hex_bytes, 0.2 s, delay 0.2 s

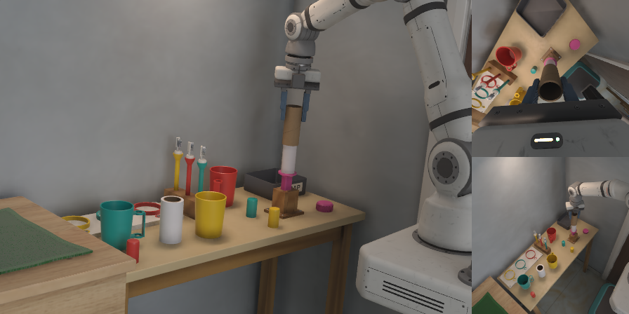R 174 384 1956, -1 100 0, 100 1 -1, 42. Base. Camera 645, 2 25 97, 100 -7 0

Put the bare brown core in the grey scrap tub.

8027FB746800800800A75800800800
